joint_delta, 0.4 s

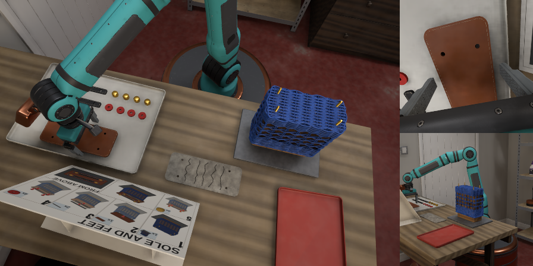R joints 44 6 108 0 66 57, 511 -440 34, 0 0 -100, 98 -19 0, 110. Base. Camera 823 -96 826, -41 2 -91, -6 100 5

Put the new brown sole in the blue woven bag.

R500503509500487500500 B500500500
